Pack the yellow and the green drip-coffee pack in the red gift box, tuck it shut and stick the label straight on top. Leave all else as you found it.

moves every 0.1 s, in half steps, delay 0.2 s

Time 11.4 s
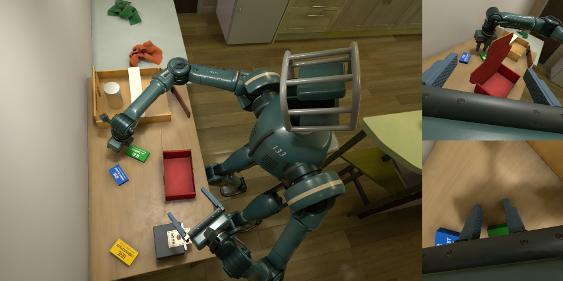C561 R441749374478597510542500591035e498694428 L511694302439522576577494563110e586744257

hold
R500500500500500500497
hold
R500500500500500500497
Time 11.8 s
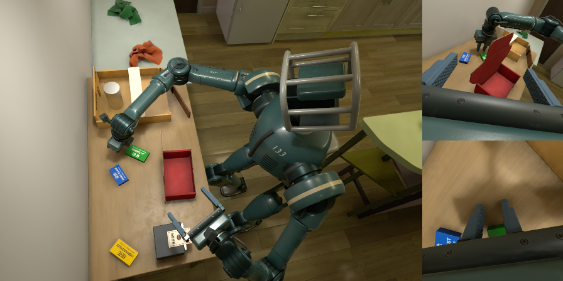C561 R442749374478597510542500591029e498694428 L511694302439522576577494563110e586744257

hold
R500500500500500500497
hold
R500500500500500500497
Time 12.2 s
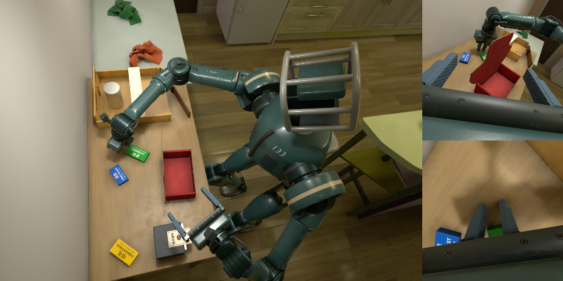C561 R442749374478597510542500591023e498694428 L511694302439522576577494563110e586744257

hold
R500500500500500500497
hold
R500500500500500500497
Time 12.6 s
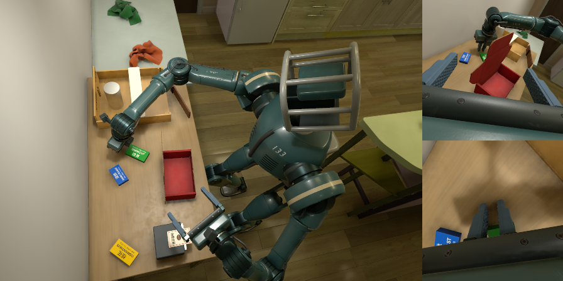C561 R442749374478597510542500591017e498694428 L511694302439522576577494563110e586744257

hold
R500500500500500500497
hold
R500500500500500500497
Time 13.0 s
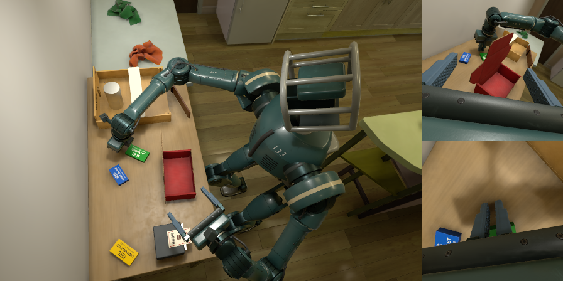C561 R442749374478597510542500591011e498694428 L511694302439522576577494563110e586744257

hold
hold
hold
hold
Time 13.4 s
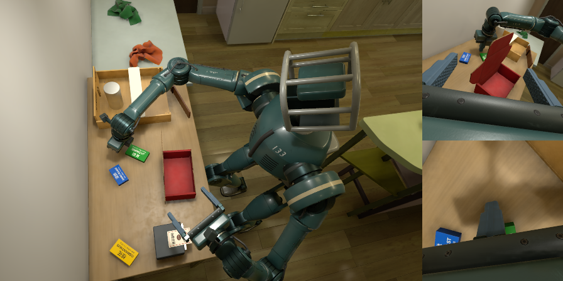C561 R442749374478597510542500591000e498694428 L511694302439522576577494563110e586744257

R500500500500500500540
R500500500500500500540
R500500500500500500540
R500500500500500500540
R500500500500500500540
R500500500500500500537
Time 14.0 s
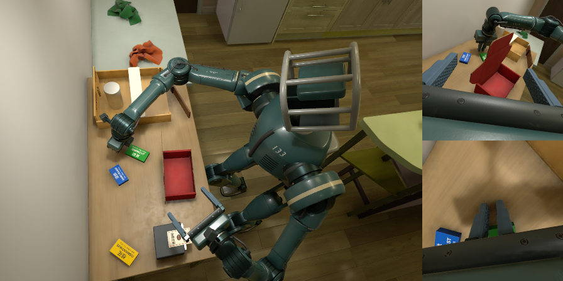C561 R442749374478597510542500591018e498694428 L511694302439522576577494563110e586744257

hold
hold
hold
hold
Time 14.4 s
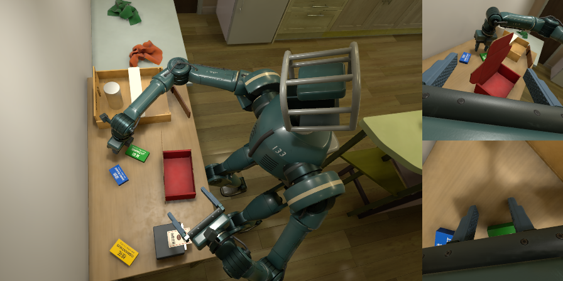C561 R442749374478597510542500591054e498694428 L511694302439522576577494563110e586744257

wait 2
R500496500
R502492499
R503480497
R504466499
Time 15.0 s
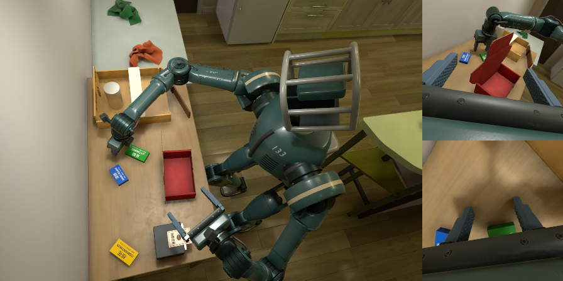C561 R442749374478597510542500591064e498694428 L511694302439522576577494563110e586744257

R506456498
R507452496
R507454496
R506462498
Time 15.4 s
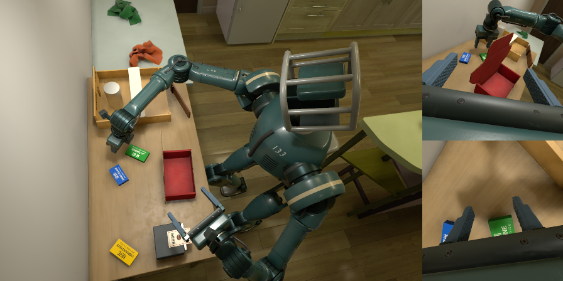C561 R442743374478597510542500591064e498691428 L511694302439522576577494563110e586744257

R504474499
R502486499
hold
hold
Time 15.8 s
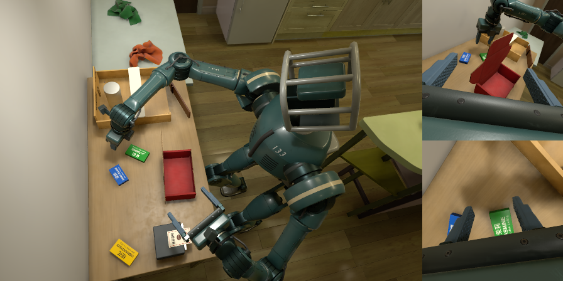C561 R444735373478597510542500591064e499688428 L511694302439522576577494563110e586744257

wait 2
R509500498502500506500
R520498493505500512500
R536496487507500515500
R551496482506500513500
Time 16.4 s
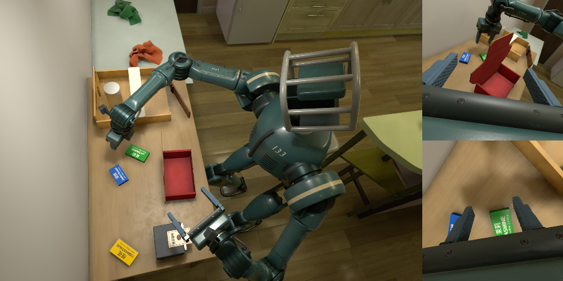C561 R445734373477597511542500591064e499687428 L511694302439522576577494563110e586744257

R561500479500498503500
R564502479496498490500
R552502484494500484500
R536502487494500487500
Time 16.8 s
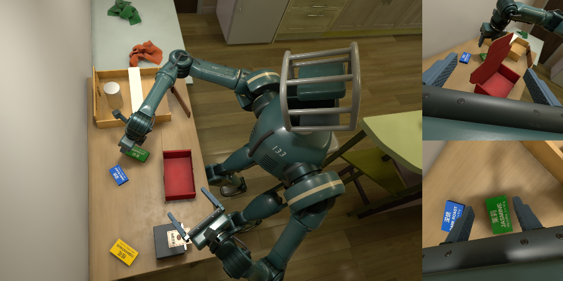C561 R454734369469594514542500591064e499686430 L511694302439522576577494563110e586744257

R516502494496500493500
R506500498
hold
hold
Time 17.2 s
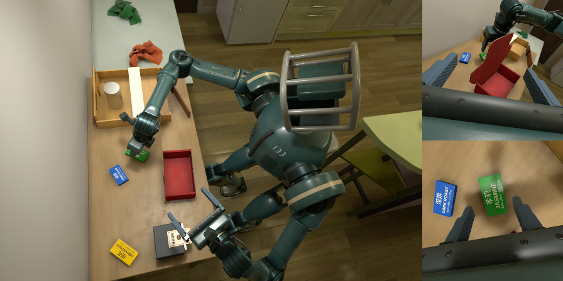C561 R462734366477597510542500591064e499687431 L511694302439522576577494563110e586744257

R498508501
R497516503
R497530503
R495540504
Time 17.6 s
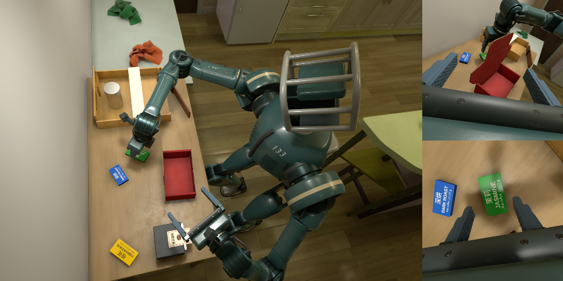C561 R462735366478597510542500591064e499687431 L511694302439522576577494563110e586744257

R495544504
R494540502500500500497
R494536502
R494530502
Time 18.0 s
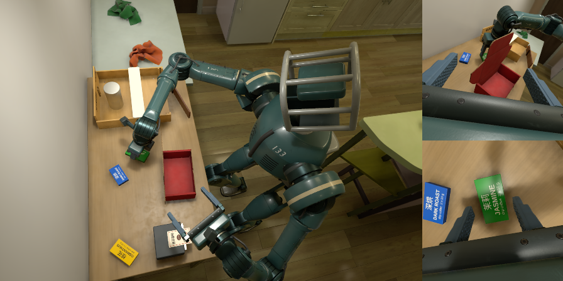C561 R461743367478597510542500591064e499691431 L511694302439522576577494563110e586744257

R497522503
R498512501
R498504501
R498502501500500500497
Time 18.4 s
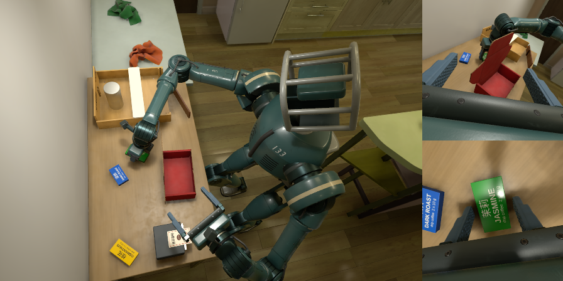C561 R460749368478597510541500591064e499694431 L511694302439522576577494563110e586744257

hold
R500500500500500500497
hold
R500500500500500500497
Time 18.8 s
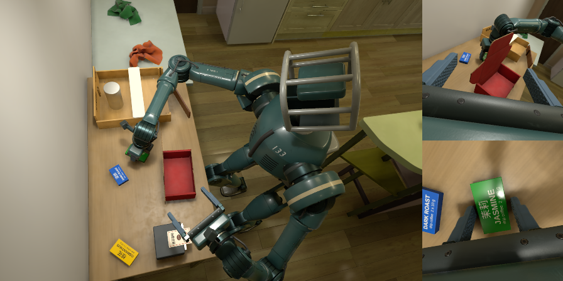C561 R460750368478597510541500591056e499694431 L511694302439522576577494563110e586744257

hold
R500500500500500500497
hold
R500500500500500500497
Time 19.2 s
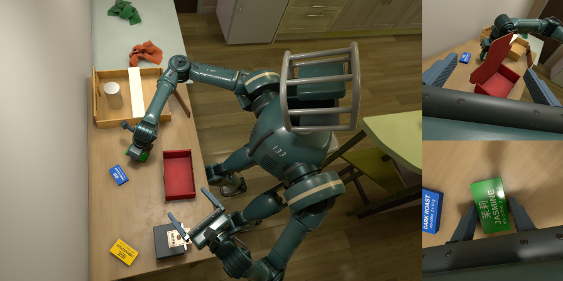C561 R460749368478597510541500591050e499694431 L511694302439522576577494563110e586744257

hold
R500500500500500500497
hold
R500500500500500500497
R500500500500500500497
hold
R500500500500500500497
hold
R500498500 L499502498
R500490500 L489508491496498498500
R498478501 L476520478491496492500
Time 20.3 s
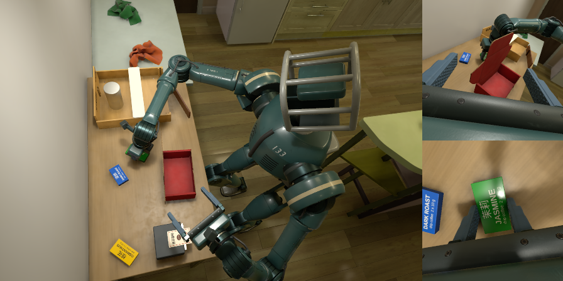C561 R460749368478597510541500591046e499694431 L511694302439522576577494563110e586744257

R496458514502496499500 L456536461484490487500
R495438528503492500500 L439552447477488483497
R498422547507488502500 L428560438473486478500
R504416560508484503500 L427562434472484477497
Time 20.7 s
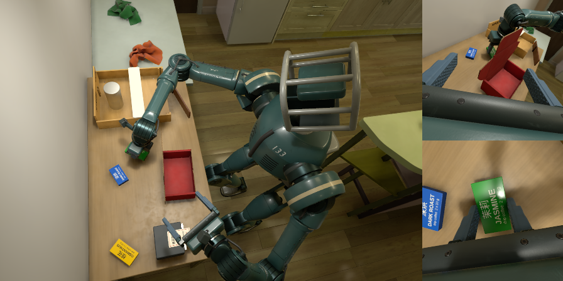C561 R460745369478597510540500591046e499692432 L506698298438530572575494566110e585741255

R516416568508484506500e523458560 L425564432472484477500e466462495
R533420569508484506500 L427564434473484475497e459462501
R549426563507484508500 L426568439475484474500
R564434553506486510500 L426570442476484476497
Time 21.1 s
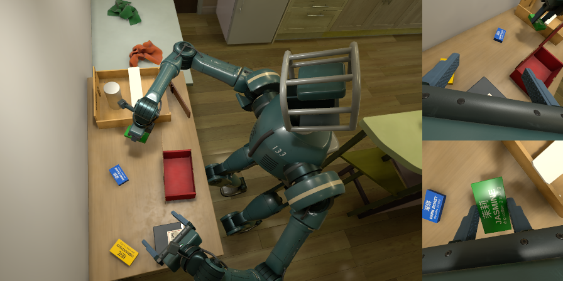C561 R461730379475596512532497595046e502684442 L492710286438550560568496574104e580733251

R580440537506486510500 L430570452478486474500
R589448521504486510500e527468535 L437570464478486474497
R597458496501486507500e521454519 L450560482483488480500
R598472473500486506500e513446497 L468546496488494486497
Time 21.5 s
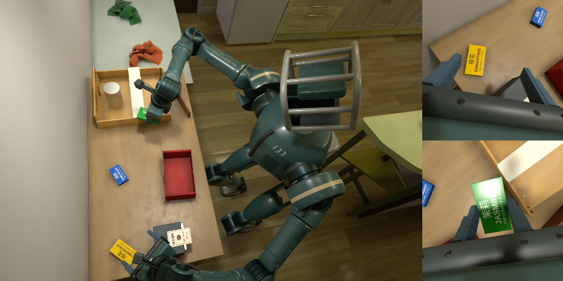C561 R475713391466593513520494598046e509679455 L475726272445573541558498581098e570725253

R593488449498484504500e497452469 L483528502
R584504432497484503500e483462446 L491514502497498497497
R567522416494484500500
R548538406495484497500 L498500501500500500497
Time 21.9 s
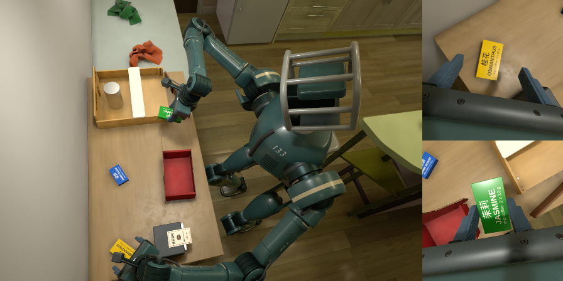C561 R495707387459591509510495599046e512669455 L468736270452582531554499584092e563721257

R524552402495484494500
R507560404495484494500 L500500500501500502497
R492564417495484494500
R483564435496484495500 L500500500500500500497
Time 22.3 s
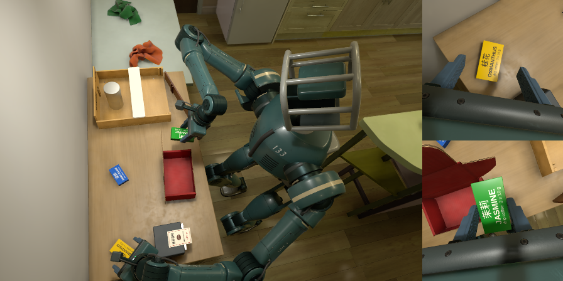C561 R505714368459591502498497600046e505667438 L467736270452582531554500584086e562721258

R484552461497490497500
R491532481499494498500e495510488 L498500501500500500497
R496514493e499502498 L500500500
L500500500500500500497
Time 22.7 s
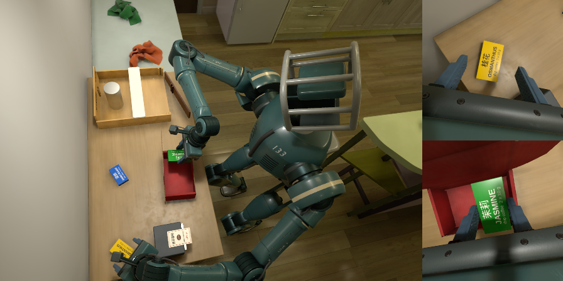C561 R502726354462593496488499599046e501673427 L467736270452582531553500585080e562721258

R500502500499500498500
R500500500 L500500500500500500497
hold
L500500500500500500497
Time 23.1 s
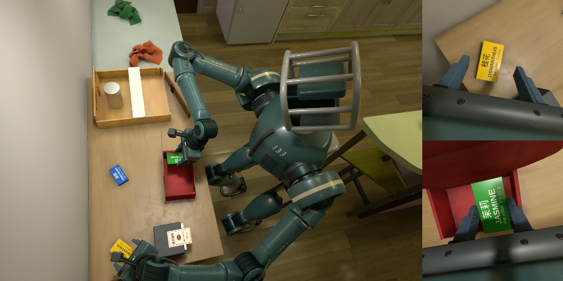C561 R501728353463593495487500599046e500674427 L467736270452582531553500585074e562721258

hold
R500502500 L500500500500500500497
R499510498500502500500
R499522498500504500500
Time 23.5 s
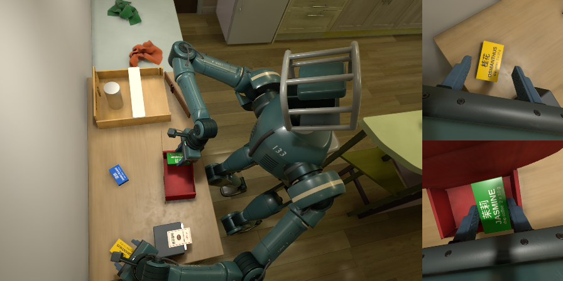C561 R501728353463593495487500599046e500674427 L467736270452582531553500585068e562721258

R499538496500504500500
R502552496
R502560499500502500500
R502560499
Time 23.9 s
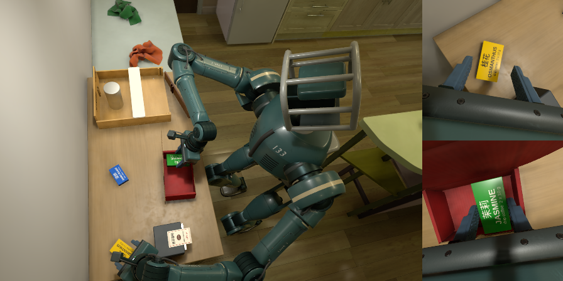C561 R501733353463593496489500599046e500676426 L467736270452582531553500585065e562721258

R500552500
R500540500
R501526502
R503516500500500500511
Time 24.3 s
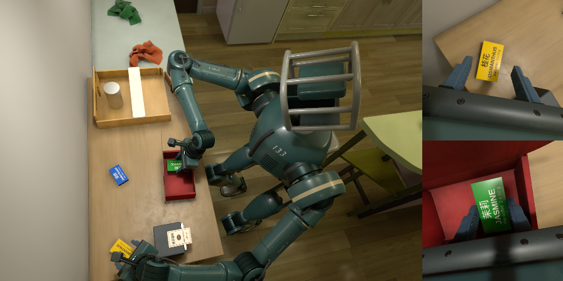C561 R501745353463593497490500600046e498683424 L467737270452582531553500585065e562721258

R500508500
R500506500 L500500500
hold
hold
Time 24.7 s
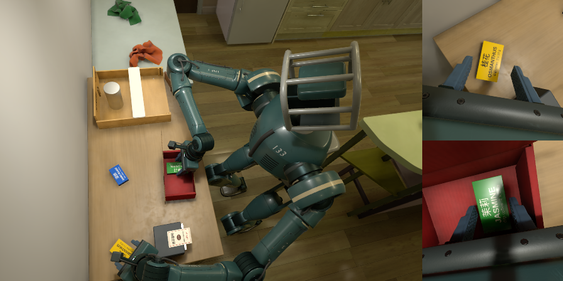C561 R501749353463593497490500600057e498685424 L467737270452582531553500585065e562721258

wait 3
R500492500 L498506501
R500482500e501482502 L495516504
R503466500 L492530507
R504454502 L488540508
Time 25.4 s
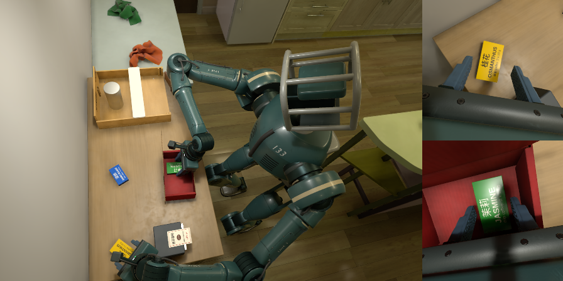C561 R501748353463593496490500600057e498685424 L467737270452582531553500585065e562721258

R504444502 L487546509500502500500
R503438500500496503500 L487540509498502501497
R500428503501490510500 L487534509
R497420505500484516500 L488528508500500500497
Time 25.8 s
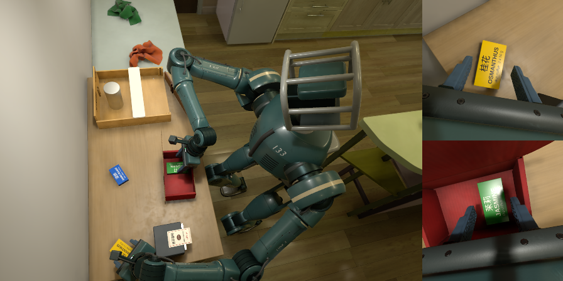C561 R502738353462593496490500599057e499679425 L464746272452582531554500584065e562724260

R492416515501476523500 L491518505500500500497
R487418525498466528500e524458556 L495510504
R482430540494460529500 L497504503500500500497
R481444554491458526500
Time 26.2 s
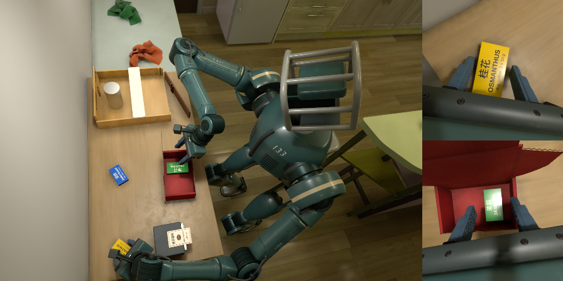C561 R501721355452587490475497597057e501671428 L462751273452582531554500584059e561725262

R477462568492456518500 L498498501500500500497
R475474578491454511500
R474488586492452507500 L500500500500500500497
R475496590491452505500
